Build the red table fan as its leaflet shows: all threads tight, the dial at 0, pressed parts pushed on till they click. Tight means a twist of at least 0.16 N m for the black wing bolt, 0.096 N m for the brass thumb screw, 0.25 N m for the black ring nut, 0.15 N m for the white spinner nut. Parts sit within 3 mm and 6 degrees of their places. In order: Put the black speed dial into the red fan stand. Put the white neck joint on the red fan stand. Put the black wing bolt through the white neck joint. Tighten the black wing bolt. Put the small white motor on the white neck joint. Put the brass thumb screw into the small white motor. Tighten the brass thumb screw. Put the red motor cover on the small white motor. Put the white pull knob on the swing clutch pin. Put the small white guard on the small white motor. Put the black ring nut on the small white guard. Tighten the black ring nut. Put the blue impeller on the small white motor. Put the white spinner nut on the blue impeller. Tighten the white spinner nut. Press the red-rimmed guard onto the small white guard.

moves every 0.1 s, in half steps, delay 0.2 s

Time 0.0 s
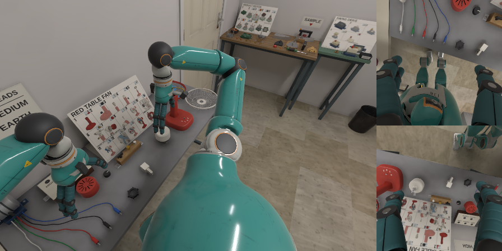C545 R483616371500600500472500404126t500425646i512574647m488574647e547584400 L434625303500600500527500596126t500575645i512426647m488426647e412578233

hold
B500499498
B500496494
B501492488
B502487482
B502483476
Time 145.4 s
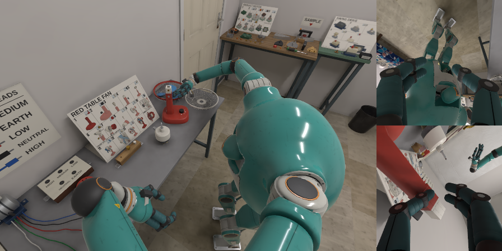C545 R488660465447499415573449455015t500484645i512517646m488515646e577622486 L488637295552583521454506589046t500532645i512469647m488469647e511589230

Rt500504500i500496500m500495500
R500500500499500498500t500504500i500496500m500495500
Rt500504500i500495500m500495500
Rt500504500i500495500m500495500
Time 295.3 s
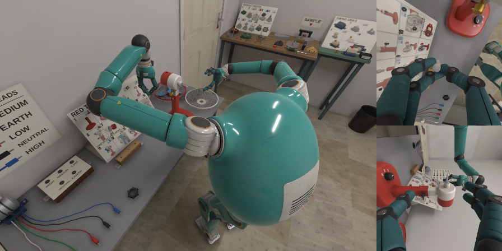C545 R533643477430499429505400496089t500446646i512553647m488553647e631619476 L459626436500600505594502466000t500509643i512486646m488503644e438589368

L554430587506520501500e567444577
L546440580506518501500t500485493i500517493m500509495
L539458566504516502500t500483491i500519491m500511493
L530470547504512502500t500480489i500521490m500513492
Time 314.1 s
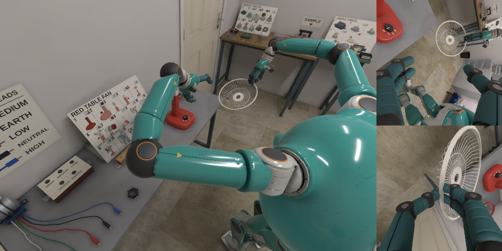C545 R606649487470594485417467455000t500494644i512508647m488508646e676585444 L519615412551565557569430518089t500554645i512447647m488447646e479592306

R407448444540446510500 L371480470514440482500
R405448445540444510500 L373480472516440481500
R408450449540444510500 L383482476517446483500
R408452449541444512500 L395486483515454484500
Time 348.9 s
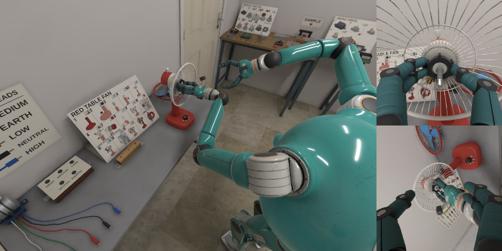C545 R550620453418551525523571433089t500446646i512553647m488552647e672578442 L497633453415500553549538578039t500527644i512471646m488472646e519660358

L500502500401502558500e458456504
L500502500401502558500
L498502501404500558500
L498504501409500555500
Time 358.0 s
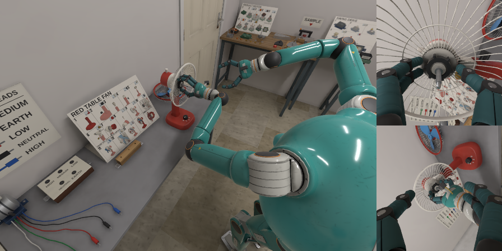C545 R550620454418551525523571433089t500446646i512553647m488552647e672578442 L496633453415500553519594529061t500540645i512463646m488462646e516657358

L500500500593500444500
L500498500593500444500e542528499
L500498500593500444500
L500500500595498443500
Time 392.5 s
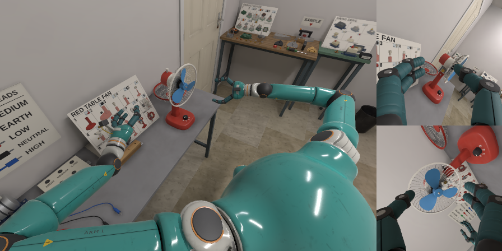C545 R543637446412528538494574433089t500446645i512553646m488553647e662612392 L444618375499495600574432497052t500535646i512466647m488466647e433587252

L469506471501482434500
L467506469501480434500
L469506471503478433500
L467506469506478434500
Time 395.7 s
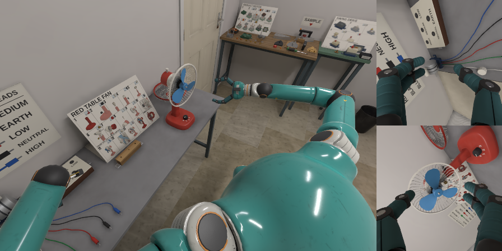C545 R543637446412528539494574433089t500446645i512553646m488553647e662612392 L390651309449584521562553442052t500535646i512466647m488466647e443589227

L478530457515440469500
L476530458515438469500
L476530458514438472500
L478532457513438473500
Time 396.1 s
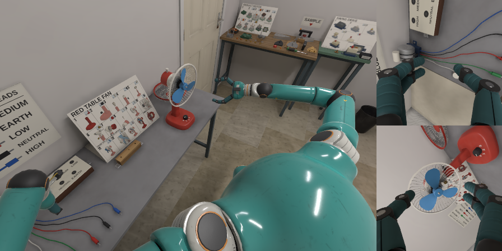C545 R543637446412528539494574433089t500446645i512553646m488553647e662612392 L385658300463592511591538485052t500535646i512466647m488466647e442588229

L480534455512438476500
L480534455511438477500
L481534457509438478500
L482536459507440480500
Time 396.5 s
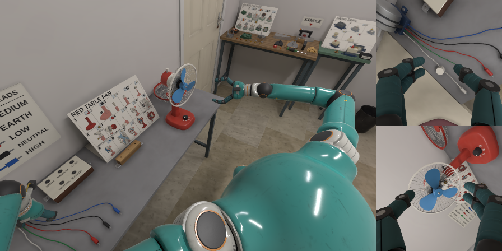C545 R543637446412528539494574433089t500446645i512553646m488553647e662612392 L381664291476597505594522527052t500535646i512466647m488466647e441588232

L484536457506442481500
L486536458504444482500
L488534459504450485500
L490530465503456488500
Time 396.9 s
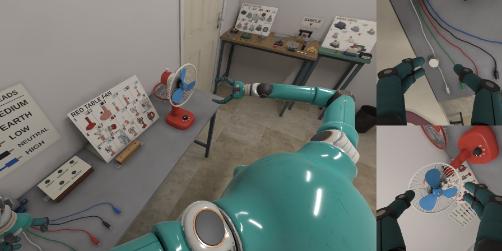C545 R543637446412528539494574433089t500446645i512553646m488553647e662612392 L377673280491600502571505570052t500535646i512466647m488466647e438587238

L491524474501466492500
L494516482501478494500
L497508490499488496500
hold
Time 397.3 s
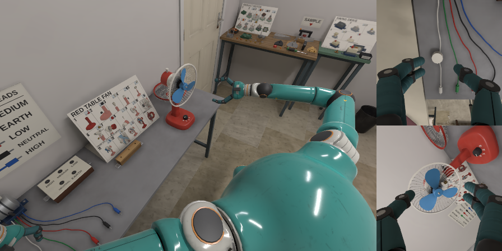C545 R543637446412528539494574433089t500446645i512553646m488553647e662612392 L376678276497600502554500584052t500535646i512466647m488466647e436588241

hold
L503530498500502500500t500497500i500503500m500503500
L506560495500502497500t500495499i500504500
L508568497t500497500i500503500e486518525
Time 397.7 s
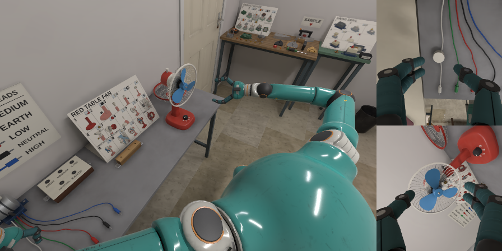C545 R543637446412528539494574433089t500446645i512553646m488553647e662612392 L376681275498600501553500585051t500535646i512466647m488466647e436588243

L504560499t500494499i500505499m500504499e488520521
L503548498t500501500i500500499m500501500e491520514
L500534500t500501500i500499500
L500522500
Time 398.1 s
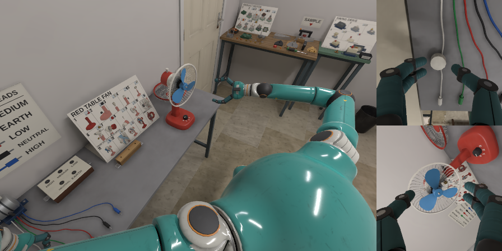C545 R543637446412528539494574433089t500446645i512553646m488553647e662612392 L377695274500600501553499585043t500530645i512471646m488470646e433593248

L498514501
L500508500
hold
hold
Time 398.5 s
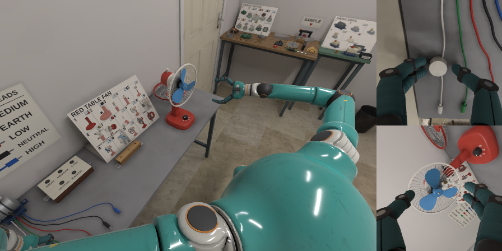C545 R543637446412528539494574433089t500446645i512553646m488553647e662612392 L377698274500600501553499585045t500531645i512469647m488469647e432595250

Lt500496500i500504500m500504500
Lt500489500i500512500m500512500
Lt500495499i500504499m500504499
Lt500498500i500502500m500502500
Lt500498500i500502500m500502500
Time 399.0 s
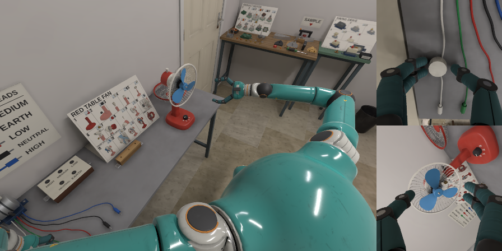C545 R543637446412528539494574433089t500446645i512553646m488553647e662612392 L377697274500600501553499585031t500524645i512476647m488476646e432594250

Lt500491498i500508499m500507499
Lt500498500i500503500m500502500
Lt500498500m500502500
Lt500490497i500507498m500507498
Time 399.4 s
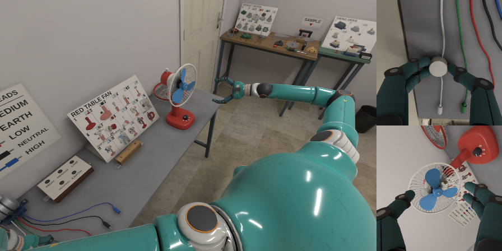C545 R543637446412528539494574433089t500446645i512553646m488553647e662612392 L377697274500600501553499585027t500522645i512478646m488478646e432594250

Lt500482493i500513496m500514496
L500498500t500480492i500516495m500515495
L500488500t500481492i500517494m500516494
L500476500t500482493m500515495
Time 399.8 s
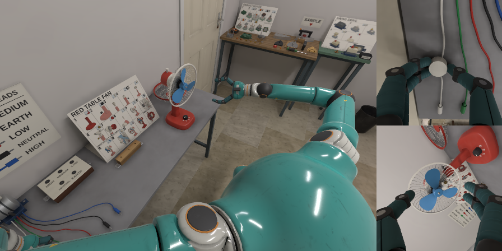C545 R543637446412528539494574433089t500446645i512553646m488553647e662612392 L377697274500600501553499585025t500521645i512478646m488479646e432594250

L502466499i500516495
L500460497i500515495
L502458499
L500460500t500483493m500514495
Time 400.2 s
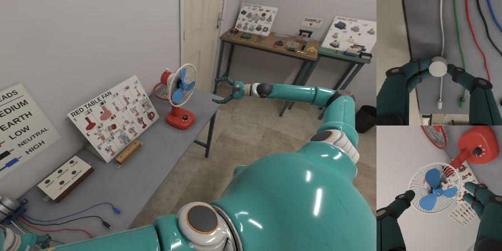C545 R543637446412528539494574433089t500446645i512553646m488553647e662612392 L377692274499600501553499585025t500521645i512479646m488479646e434592246

L500476500m500514496
hold
hold
hold
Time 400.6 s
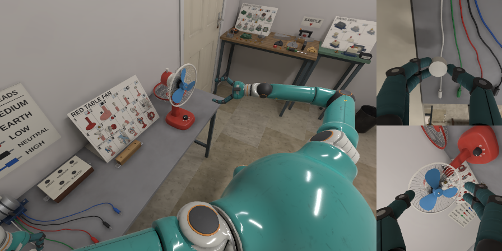C545 R543637446412528539494574433089t500446645i512553646m488553647e662612392 L377685274499600501553499585025t500521645i512479646m488479646e435590243

B499498500
B498495500
B495489499
B492483499
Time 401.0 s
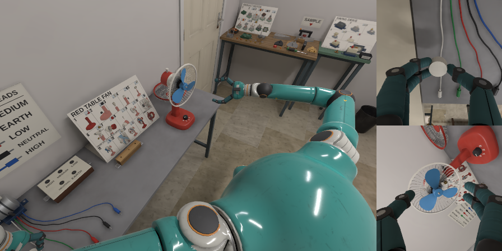C545 R544637446412528539494574433089t500446645i512553646m488553647e663612393 L378685274500600501553499585025t500521645i512479646m488479646e436590244

B489478499
Lt500484494i500514496m500513496 B487474498
B485470498
B484467498
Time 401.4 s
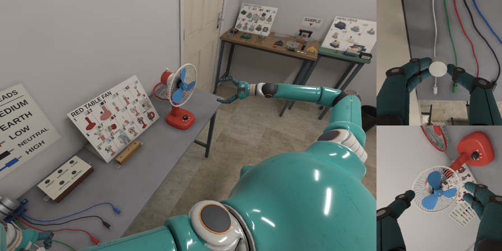C545 R553637446412528539494574433089t500446645i512553646m488553647e674612393 L386685276500600501553499585025t500521645i512479646m488479646e446590245

B483466498
B483465498
B483465498
B484467498
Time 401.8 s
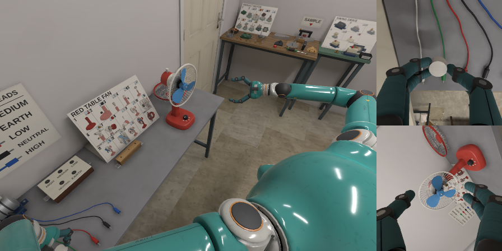C545 R573637448412528539494574433089t500446645i512553646m488553647e691612393 L405685278499600501554499584025t500521645i512479646m488479646e462590247

B485470498
Lt500485495 B487472498
B489476498
B491481499
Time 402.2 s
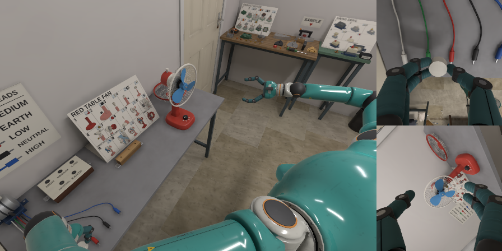C545 R587637449413528540493574433089t500446645i512553646m488553647e707612394 L419685280499600501555499584025t500521645i512479646m488479646e478590248

Li500513496m500512496 B493487499
B496492500
Lt500485494i500512496m500511496
Lt500486495i500511496
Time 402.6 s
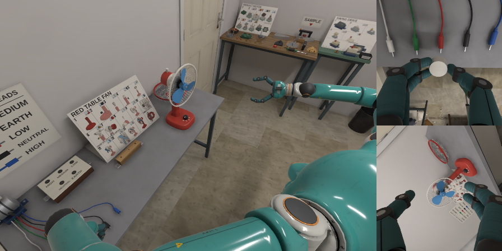C545 R597637449413528540493574433089t500446645i512553646m488553647e715612394 L428685281499600501555499584025t500521645i512479646m488480646e485590249

Lm500510497
hold
Lt500485494i500512496
hold
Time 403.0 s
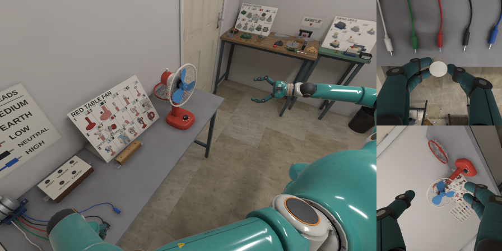C545 R596637449413528540493574433089t500446645i512553646m488553647e715612394 L427685281500600501555499584025t500521645i512479646m488480646e485590249

hold
L527486550498518501500m500511496
L555470599495536504500
L565460616494542509500
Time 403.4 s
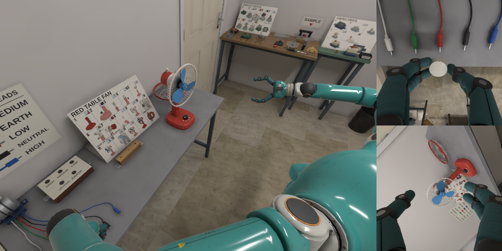C545 R596637449413528540493574433089t500446645i512553646m488553647e715612394 L428685282500600501556500583025t500521645i512479646m488479646e485589249

L565462616494544512500
L565464616492546516500
L565464616490548520500t500484494i500513496m500512496
L566464617491548524500
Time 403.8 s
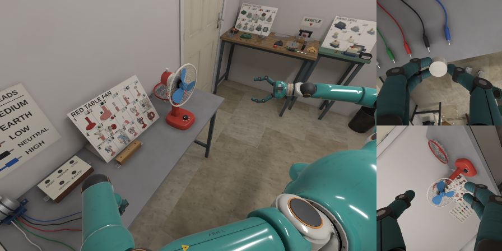C545 R596637449413528540493574433089t500446645i512553646m488553647e715612394 L442676307491600498580508560025t500521645i512479646m488479646e484588252

L568464616493548528500e489492563
L569464613496546532500e492486570
L569464613499544536500
L567466612502544536500
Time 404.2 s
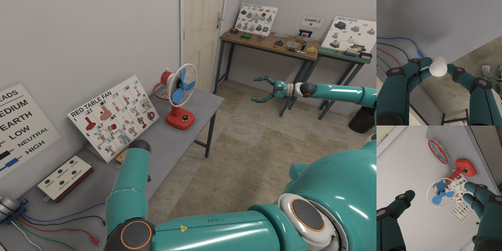C545 R596637449413528540493574433089t500446645i512553646m488553647e715612394 L457668332470595499592529526025t500521645i512479646m488479646e482586266

L567468612504540536500
L567466612512536536500e506496590
L569466611517534537500e514494589
L568466609522528533500e518498589
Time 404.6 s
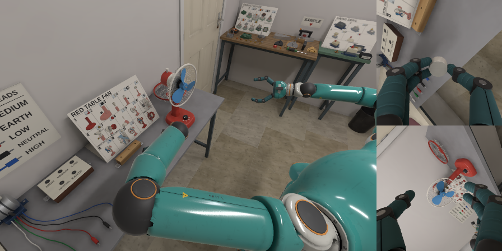C545 R596637449413528540493574433089t500446645i512553646m488553647e715612394 L471660357446583514584554499025t500521645i512479646m488479646e482585285

L565466609527524530500e522506588
L565466609532520526500e526512585
L565468609535516524500e532514588
L566468610539512519500e538522589
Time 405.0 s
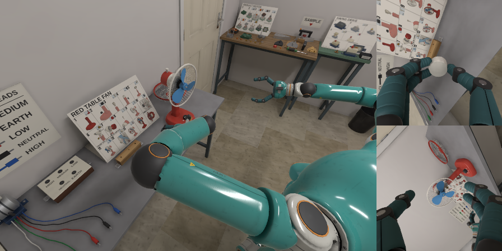C545 R596637449413528540493574433089t500446645i512553646m488553647e715612394 L486652382433563540567574495025t500521645i512479646m488479646e487586304

L565466611543508515500e545528588
L563470610545502514500e555536591
L564468607547498513500e565540591
L562470601545492511500e575542589
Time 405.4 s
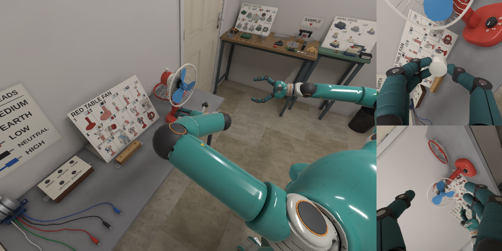C545 R596637449413528540493574433089t500446645i512553646m488553647e715612394 L500644407430538560557581515025t500521645i512479646m488479646e498591325

L556474593544488510500
L546476580539488509500e576558566
L535484561529488509500e567554547
L520490537519490506500
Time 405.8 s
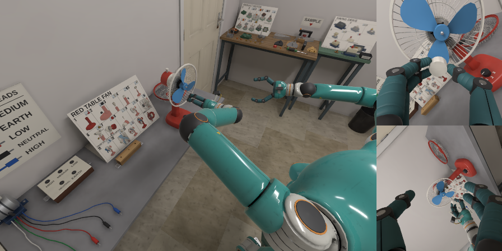C545 R597637449413528540493574433089t500446645i512553646m488553647e715613394 L514636431423508563547574548025t500521645i512479646m488479646e515602342

L511492519511494505500
L503500508504498502500
L500500503
hold
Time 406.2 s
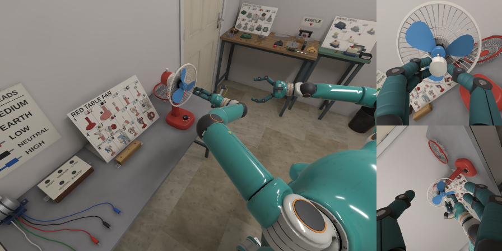C545 R596637449413528540493574433089t500446645i512553646m488553647e715612394 L518635437419500559542570558025t500521645i512479646m488479646e523607347

hold
hold
hold
L488500507
L478500514
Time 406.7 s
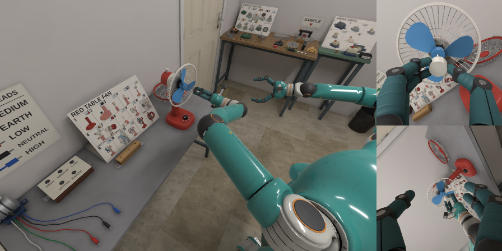C545 R596637449413528540493574433089t500446645i512553646m488553647e715612394 L517635437420500559542570557025t500521645i512479646m488479646e523607347

L473500517
L473500517
L473500515499502498500
L475502513
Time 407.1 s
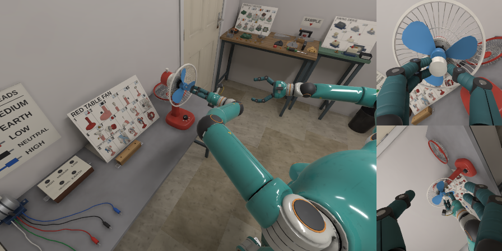C545 R596637449413528540493574433089t500446645i512553646m488553647e715612394 L512635441420500559543570557025t500521645i512479646m488479646e523608346

L484500509
hold
hold
hold
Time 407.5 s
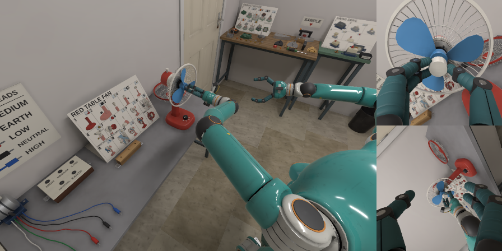C545 R596637449413528540493574433089t500446645i512553646m488553647e715612394 L509635442420501560543570557025t500521645i512479646m488479646e522609346

L497500502500498500500
L493500508
L493500508
L492500506
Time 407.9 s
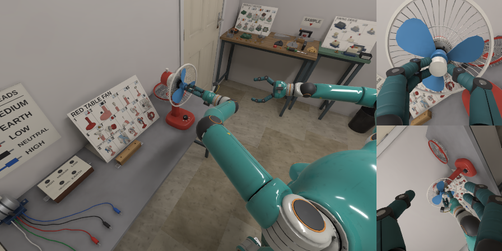C545 R596637449413528540493574433089t500446645i512553646m488553647e715612394 L508635443419501559543570557025t500521645i512479646m488479646e523609346

L492500503
L494500505
hold
hold
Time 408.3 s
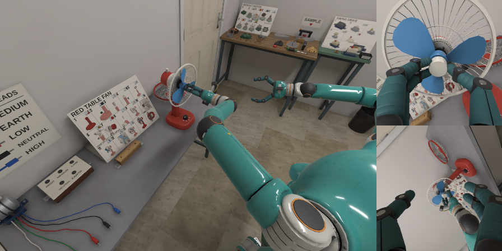C545 R596637449413528540493574433089t500446645i512553646m488553647e715612394 L506635444419501559543570557025t500521645i512479646m488479646e523609347

hold
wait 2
L499500498463500524500t500481493i500515495m500514495e508478507
L497500500426500552500t500480492i500516494m500515495
L497502500416498562500
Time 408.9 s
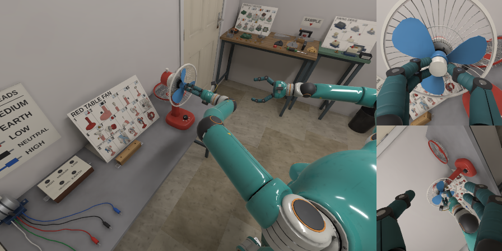C545 R596637449413528540493574433089t500446645i512553646m488553647e715613394 L506635444419501559533585542025t500521645i512479646m488480646e523607347

L499502498416498562500e522470509
L499500498416500562500
L497500500415500560500
L499500498415498560500e523472508
